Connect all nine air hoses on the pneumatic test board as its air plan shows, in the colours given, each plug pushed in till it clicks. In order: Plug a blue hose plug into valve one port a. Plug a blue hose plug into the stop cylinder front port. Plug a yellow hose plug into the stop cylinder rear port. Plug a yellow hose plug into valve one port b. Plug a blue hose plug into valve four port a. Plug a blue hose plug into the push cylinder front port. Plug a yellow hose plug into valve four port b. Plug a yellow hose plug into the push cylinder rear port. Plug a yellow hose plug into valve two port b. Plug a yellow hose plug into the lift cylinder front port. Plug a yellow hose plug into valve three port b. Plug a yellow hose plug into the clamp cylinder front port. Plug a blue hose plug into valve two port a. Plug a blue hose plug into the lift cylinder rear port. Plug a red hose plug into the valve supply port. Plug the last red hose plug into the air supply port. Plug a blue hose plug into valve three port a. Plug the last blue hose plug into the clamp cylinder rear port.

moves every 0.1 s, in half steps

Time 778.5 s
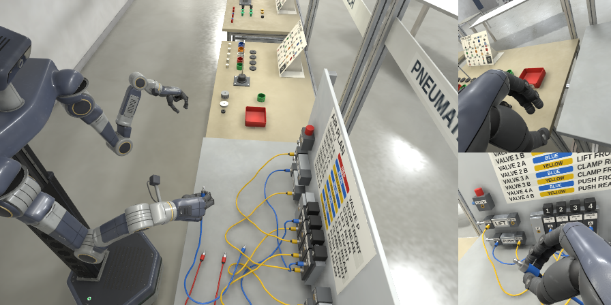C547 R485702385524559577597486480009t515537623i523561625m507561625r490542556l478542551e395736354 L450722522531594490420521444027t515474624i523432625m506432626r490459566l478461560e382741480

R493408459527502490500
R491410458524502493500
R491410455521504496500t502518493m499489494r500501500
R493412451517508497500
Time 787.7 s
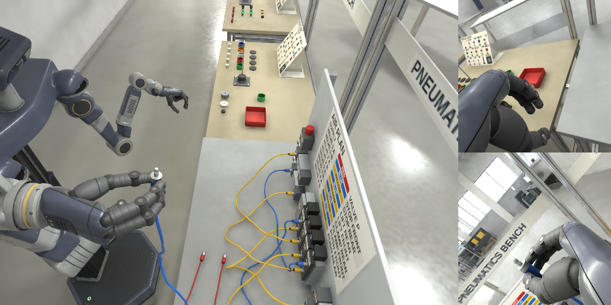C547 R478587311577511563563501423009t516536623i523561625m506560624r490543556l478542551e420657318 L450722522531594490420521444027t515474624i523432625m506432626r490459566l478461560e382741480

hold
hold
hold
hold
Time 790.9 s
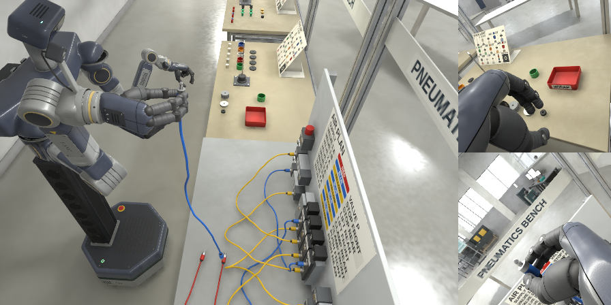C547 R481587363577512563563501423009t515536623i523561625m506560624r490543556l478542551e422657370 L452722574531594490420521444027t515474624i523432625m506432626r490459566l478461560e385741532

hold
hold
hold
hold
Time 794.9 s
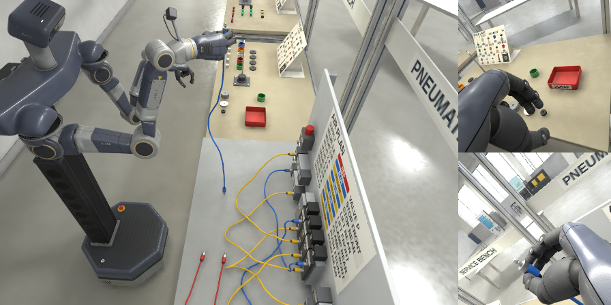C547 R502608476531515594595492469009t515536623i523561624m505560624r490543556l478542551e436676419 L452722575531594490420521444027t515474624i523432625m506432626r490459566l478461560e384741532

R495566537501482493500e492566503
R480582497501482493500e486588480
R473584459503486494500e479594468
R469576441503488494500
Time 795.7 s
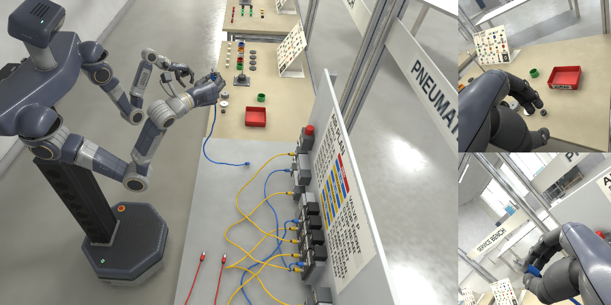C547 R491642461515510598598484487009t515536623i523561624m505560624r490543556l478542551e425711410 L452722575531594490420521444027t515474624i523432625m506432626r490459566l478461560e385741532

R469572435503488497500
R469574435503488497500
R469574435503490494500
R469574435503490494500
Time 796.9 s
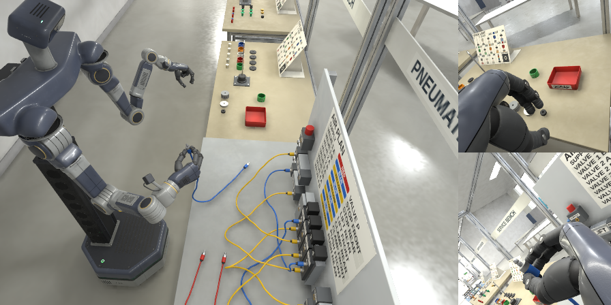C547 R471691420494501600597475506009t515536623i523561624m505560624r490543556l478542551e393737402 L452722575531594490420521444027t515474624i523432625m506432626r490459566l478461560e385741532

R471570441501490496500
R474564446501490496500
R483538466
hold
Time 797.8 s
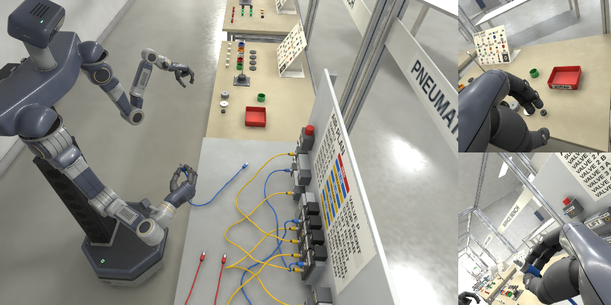C547 R467702411488500599595472511009t515536623i523561624m505560624r490543556l478542551e390738400 L452722575531594490420521444027t515474624i523432625m506432626r490459566l478461560e385741532

R500500500
R500498500
hold
hold
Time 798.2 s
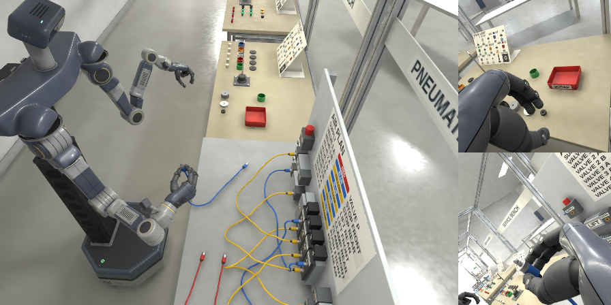C547 R467702411488500599595472511009t515536623i523561624m505560624r490543556l478542551e391738400 L452722574531594490420521444027t515474624i523432625m506432626r490459566l478461560e385741532

hold
hold
Rt500519493 B505500500
B514500500
B524500500
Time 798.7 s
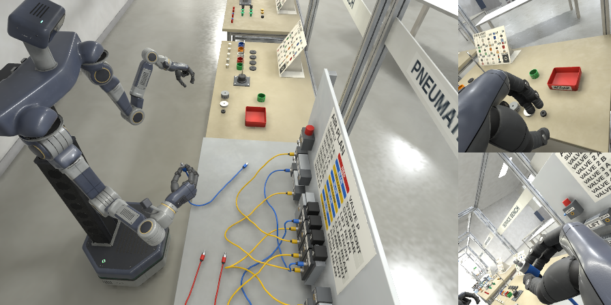C547 R468701411489500599595472511009t515536623i523560624m505560624r490543556l478542551e393738400 L454721574532594490420521444027t515474624i523432625m506432626r490459566l478461560e387741532

B532500501
B540500501
B547500500
R499500499 B551500500
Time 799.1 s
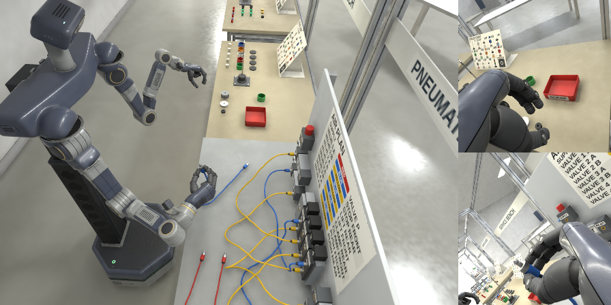C547 R486702410488500599595472511009t515536623i523560624m505560624r490543556l478542551e410738399 L471722574531594490420521444027t515474624i523432625m506432626r490459566l478461560e404741531

B554500501
B555500501
B555500500
B553500500
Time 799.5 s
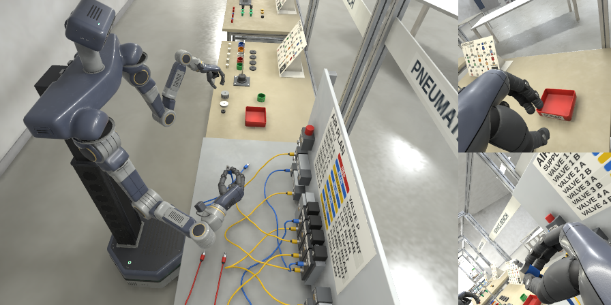C547 R511702409488500599595473511009t515536623i523560624m505560624r490543556l478542551e434738398 L496722573531594490420521444027t515474624i523432625m506432626r490459566l478461560e428741530

B549501501
B543501501
B536500500
B528500500
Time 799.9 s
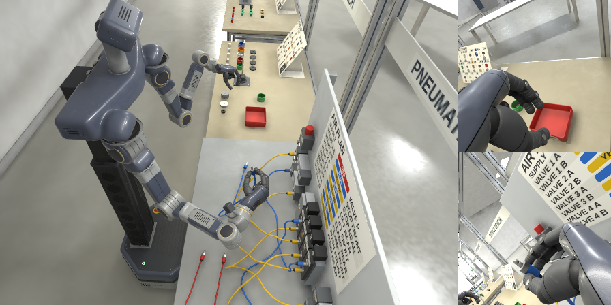C547 R530702409488500599595473512009t515536623i523560624m505560624r490543556l478542551e453738398 L515722573531594490420521444027t515474624i523432625m506432626r490459566l478461560e447741530

B518500500
B509500500
hold
hold
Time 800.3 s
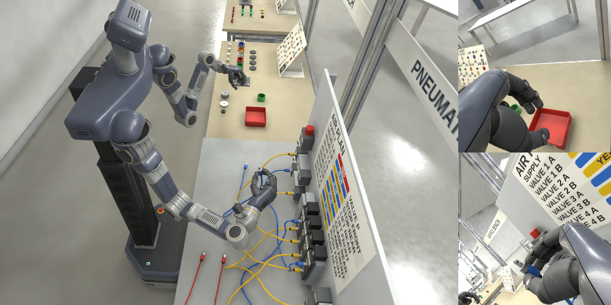C547 R535702408488500599595472512009t515536623i523560624m505560624r490543556l478542551e458738398 L520722572531594490420521444027t515474624i523432625m506432626r490459566l478461560e452741530

hold
hold
hold
hold
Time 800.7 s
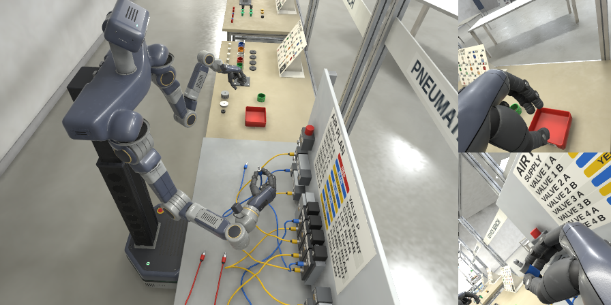C547 R535702409488500599595473511009t515536623i523560624m505560624r490543556l478542551e459738398 L520722572531594490420521444027t515474624i523432625m506432626r490459566l478461560e452741530

hold
hold
R500500500497512509500t502519492
R506502500493522518500
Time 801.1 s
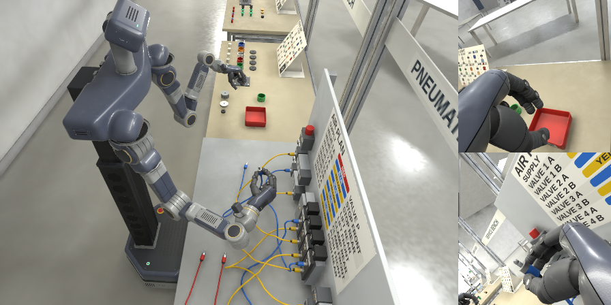C547 R535702409491500600596475508009t515536623i523560624m505560624r490543556l478542551e457739398 L519722572531594490420521444027t515474624i523432625m506432626r490459566l478461560e452741530

R508504500493526524500
R508504500493526524500
R507502501496526524500
R507502501497526523500
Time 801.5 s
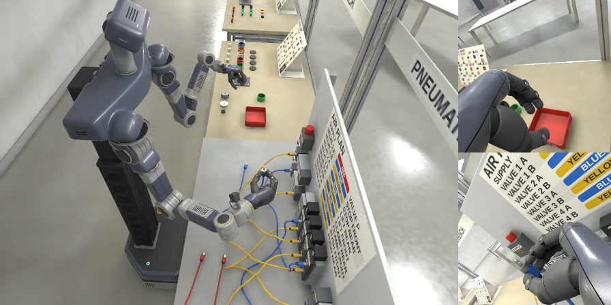C547 R538703409510505599599493490009t515536623i523560624m505560624r490543556l478542551e452741401 L520722572531594490420521444027t515474624i523432625m506432626r490459566l478461560e452741530

R507502501497524523500
R507502501499524524500
R510502501499524524500
R509504503500524525500
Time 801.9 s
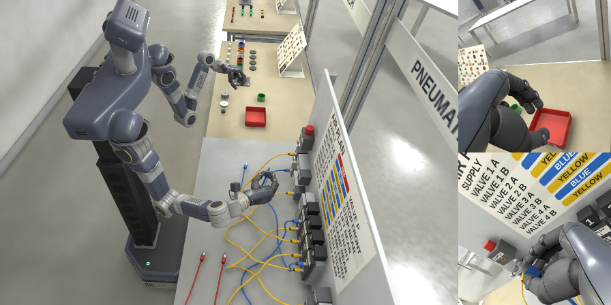C547 R541704409525509596596509474009t515536623i523560624m505560624r490543556l478542551e449742403 L520722572531594490420521444027t515474624i523432625m506432626r490459566l478461560e452741530

R507504501502524524500
R508502500503524523500
R510502501504522521500
R509502503506522523500
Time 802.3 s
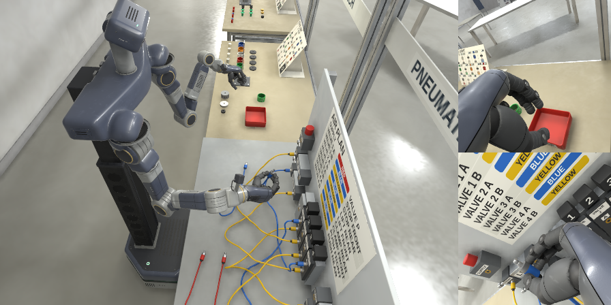C547 R544705409542514590585528456009t515536623i523560624m505560624r490543556l478542551e448742404 L520722572531594490420521444027t515474624i523432625m506432626r490459566l478461560e452741530

R508502500506522523500
R508504500504522521500
R507506499503520520500
R506508494502520518500
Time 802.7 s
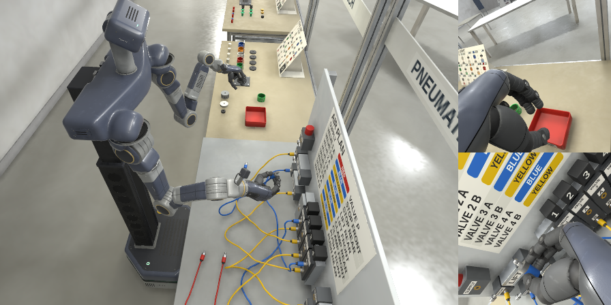C547 R547706409552518583573541445009t515536623i523560624m505560624r490543556l478542551e450742404 L520722572531594490420521444027t515474624i523432625m506432626r490459566l478461560e452741530

R506512489499520516500
R506516489494516514500
R504518487492514511500
R503520483489514511500
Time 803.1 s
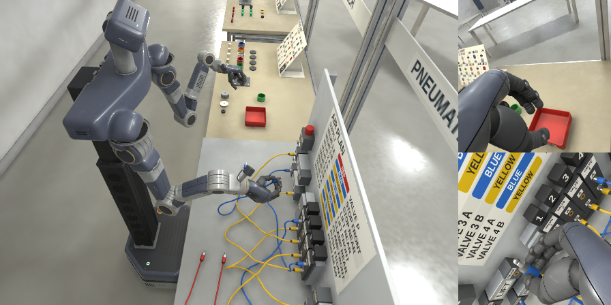C547 R549710406561528574558548434009t515536623i523560624m505560624r490543556l478542551e451741404 L520722572531594490420521444027t515474624i523432625m506432626r490459566l478461560e452741530

R500520480486512511500
R500520480485510510500
R500524480482510510500
R501524479482512510500
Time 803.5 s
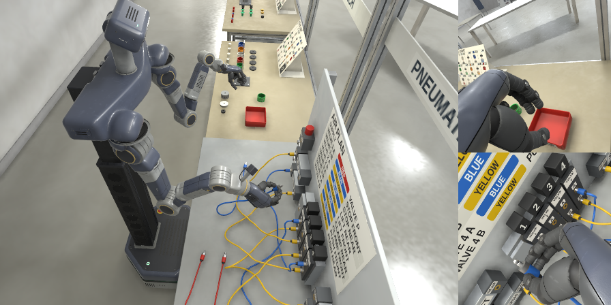C547 R550716401564541565548544424009t515536623i523560624m505560624r490543556l478542551e452741404 L520722572531594490420521444027t515474624i523432625m506432626r490459566l478461560e452741530

R501522479483512511500
R501522479483512514500
R501524479483512514500
R501524479483512514500
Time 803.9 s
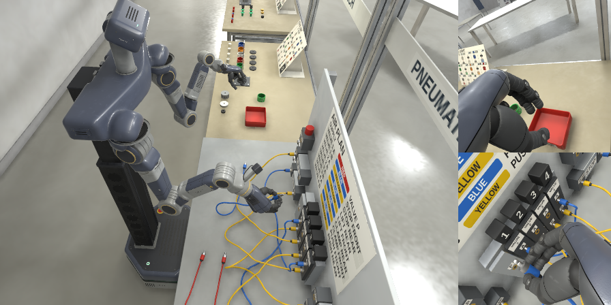C547 R550721397565554554538538416009t515536623i523560624m505560624r490543556l478542551e454741404 L520722572531594490420521444027t515474624i523432625m506432626r490459566l478461560e452741530

R501522479485512516500
R501522479485514516500
R503524480486514517500
R501524479486514517500
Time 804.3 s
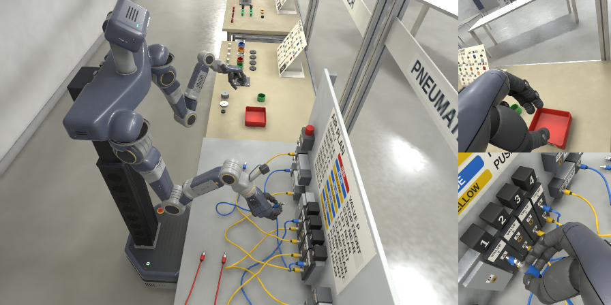C547 R551727392562567541526532409009t515536623i523560624m505560624r490543556l478542551e457740404 L520722572531594490420521444027t515474624i523432625m506432626r490459566l478461560e452741530

R501524479486514517500
R503524480487514518500
R503526477489516520500
R503526477487516521500
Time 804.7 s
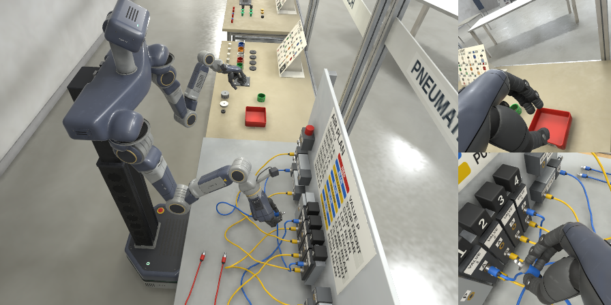C547 R552734386555580525509524403009t515536623i523560624m505560624r490543556l478542551e461738404 L520722572531594490420521444027t515474624i523432625m506432626r490459566l478461560e452741530

R507532479489516523500
R515540479492514523500
R528558483494510520500
R538570490496504518500
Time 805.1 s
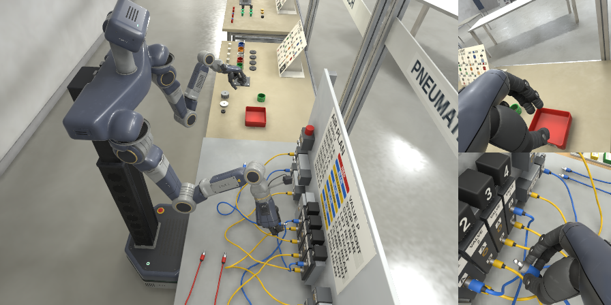C547 R556744381543589515496518402009t515536623i523560624m505560624r490543556l478542551e467735403 L520722572531594490420521444027t515474624i523432625m506432626r490459566l478461560e452741530

R535564496499500513500
R525546497500500508500
R511522497
R501504499
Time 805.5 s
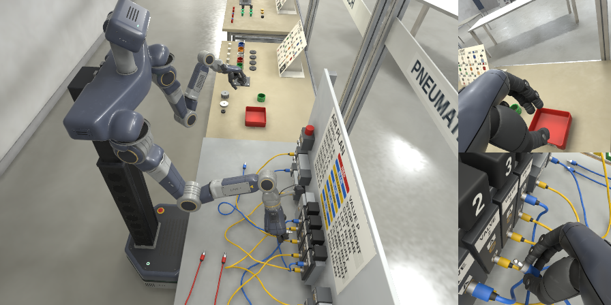C547 R562755381536592514494517402009t515536623i523560624m505560624r490543556l478542551e471732403 L520722572531594490420521444027t515474624i523432625m506432626r490459566l478461560e452741530

hold
hold
hold
R508496491501498510500
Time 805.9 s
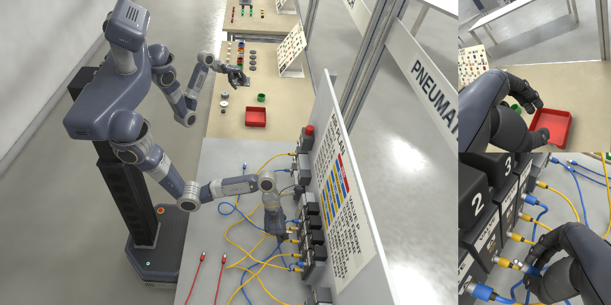C547 R561755381536592514494517402009t515536623i523560624m505560624r490543556l478542551e471732403 L519722572531594490420521444027t515474624i523432625m506432626r490459566l478461560e452741530

R518492487502496518500
R525492489
R530496493
R525498497
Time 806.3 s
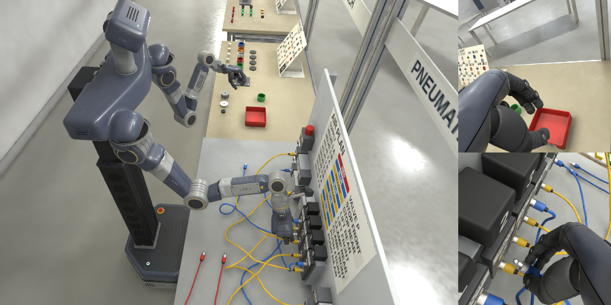C547 R567754378528595515495517402009t515536623i523560624m505560624r490543556l478542551e479726402 L520722572531594490420521444027t515474624i523432625m506432626r490459566l478461560e452741530

R520496500
R514496500500500500500
R511498500
R507498499
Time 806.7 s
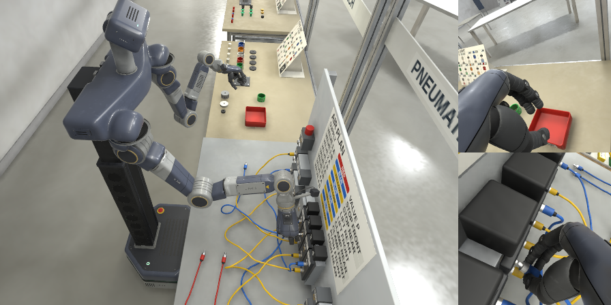C547 R571754378527595515494517402009t515536623i523560624m505560624r490543556l478542551e482723402 L519722572531594490420521444027t515474624i523432625m506432626r490459566l478461560e452741530

hold
Rt504520492m500489494
hold
R500498500
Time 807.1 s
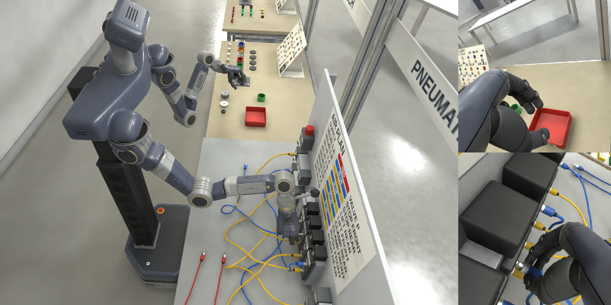C547 R571754378527595515494518402009t514536623i523560624m506560624r490543556l478542551e482723402 L519722572531594490420521444027t515474624i523432625m506432626r490459566l478461560e452741530

R494496500
R489498500
R489500500
R494502497
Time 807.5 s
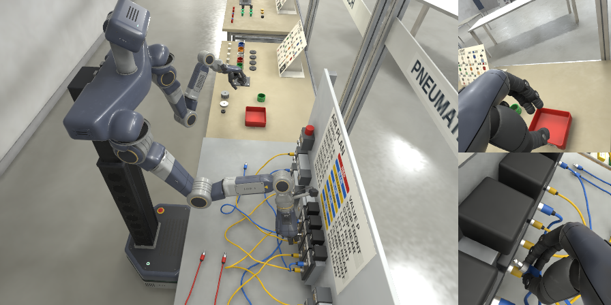C547 R570754379528595515495517402009t516536623i523560624m506560624r490543556l478542551e481724402 L520722572531594490420521444027t515474624i523432625m506432626r490459566l478461560e452741530

R500502497
R504500499
R506498500
R506498500
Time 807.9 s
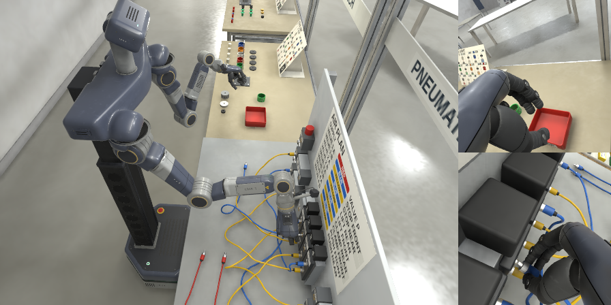C547 R570755378528595515495517402009t516536623i523560624m506560624r490543556l478542551e482723402 L519722572531594490420521444027t515474624i523432625m506432626r490459566l478461560e452741530

hold
hold
R500494497t502519493i498491497m500491495
R501492496t502516494i499493498m500492496
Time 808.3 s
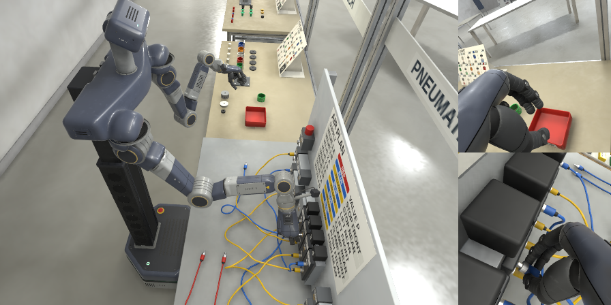C547 R571754378528595515495517402009t515536623i523560624m506560623r490543556l478542551e482723402 L519722572531594490420521444027t515474624i523432625m506432626r490459566l478461560e452741530

R501490496t502515495m500493497
R501488496t502514495i499494498
R501488496t502513495m500494497
R504488496t502513496m500494498
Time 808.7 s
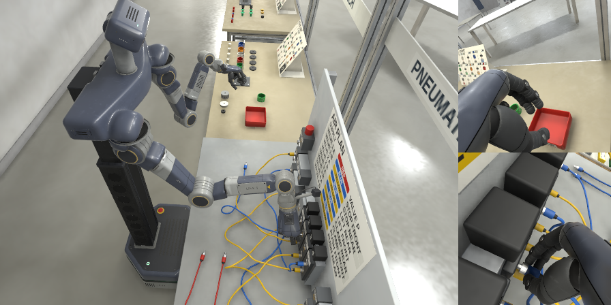C547 R571753378527595515495517402010t515535623i523560625m506560623r490543556l478542551e483722402 L520722572531594490420521444027t515474624i523432625m506432626r490459566l478461560e452741530

R508490497i500495499
R516494498t503512496
hold
R506498500t504513496m499492497
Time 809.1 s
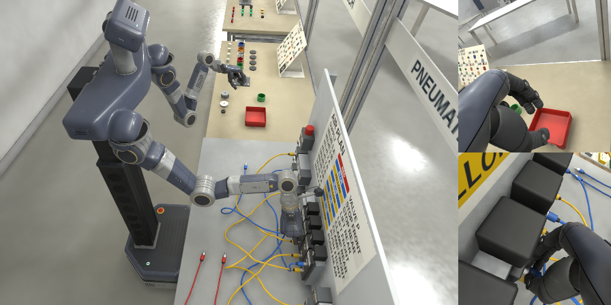C547 R573752378527595515495517402007t514537623i523559624m507560624r490543556l478542551e485720402 L519722572532594490420521444027t515474624i523432625m506432626r490459566l478461560e452741530

Rt504511497i499496499
Rt504508498i500498499m499494498
Rt502504499i500499500m500497499
R496500499t501501500i501500500m500499500
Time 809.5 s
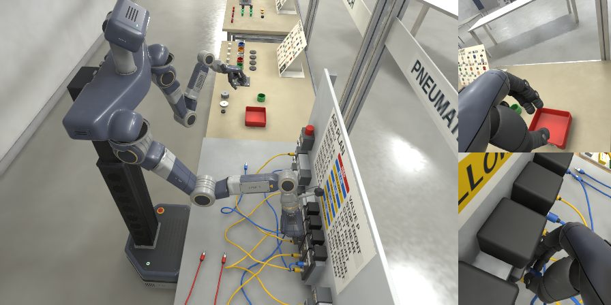C547 R573752378528595515495517402007t514537623i523559625m506559624r490543556l478542551e485720402 L519722572531594490420521444027t515474624i523432625m506432626r490459566l478461560e452741530

R492500500t500499500i500501500m500501500
R492500500t500498500i500502500m500502500
Rt499497500i499504500m500503500
R494500500t499496500i500504500m500504500
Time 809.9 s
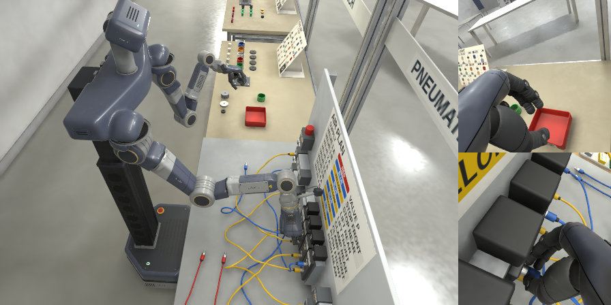C547 R573752378528595515495517402012t514534623i523562625m506562624r490543556l478542551e484721402 L520722572531594490420521444027t515474624i523432625m506432626r490459566l478461560e452741530

hold
Rt500496500i501503500m500503500r500499502l500498504
Rt501496501i501503501r500498506l500499503
Rt501496501m500502501r500499504l501498506
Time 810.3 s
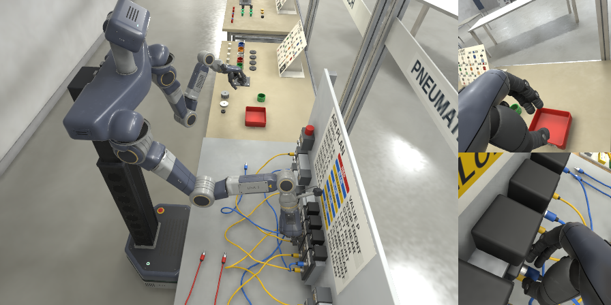C547 R573752378528595515495517402021t514530624i524566625m506566624r490541560l478540554e484721402 L520722572531594490420521444027t515474624i523432625m506432626r490459566l478461560e452741530

Rt501497501l501500503
Rr500500502l500500503
R496498499l500500502
Rt500499500r500500502
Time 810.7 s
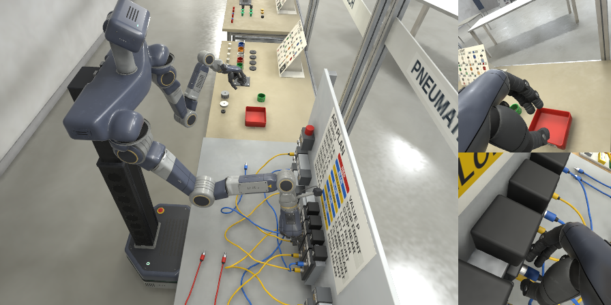C547 R572752378528595515495517402024t515527624i524566626m506567625r490541563l478540558e484721402 L520722572531594490420521444027t515474624i523432625m506432626r490459566l478461560e452741530

Rr500500502
Rr500500502l501500501
Rr500500502
R493502499499500496500e491508492
R483506500500502489500r500499501l500500501
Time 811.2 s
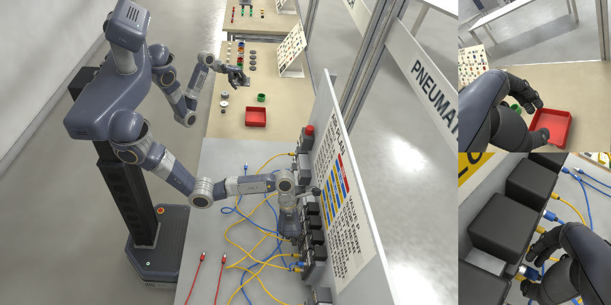C547 R572752378530594515495517402024t515527624i524566626m506567625r490541565l479540559e483722401 L520722572531594490420521444027t515474624i523432625m506432626r490459566l478461560e452741530

R473508502501502484500r500499501
R470508502500502483500
R477506500499502487500
R489502500500502494500
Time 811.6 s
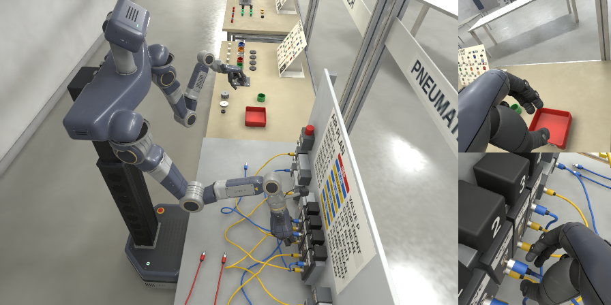C547 R567754378540591514495517402024t515527624i524566626m506567625r490540566l478540560e474730401 L519722572531594490420521444027t515474624i523432625m506432626r490459566l478461560e452741530

hold
hold
hold
Rt500505500i500494500m500495500
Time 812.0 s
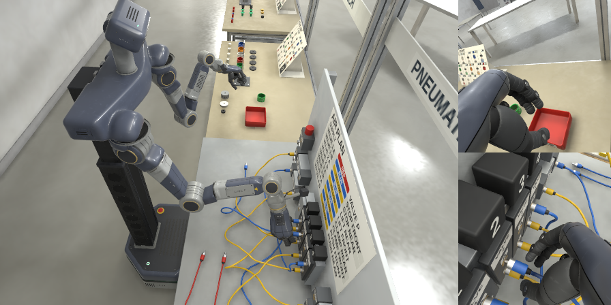C547 R567754378540591514495518402024t515527624i524566626m506567625r490540566l478540560e474730402 L520722572531594490420521444027t515474624i523432625m506432626r490459566l478461560e452741530

hold
Rt500505500i500494500m500495500
R500500500t500504500i500494500m500495500
Rt500504500i500494500m500495500
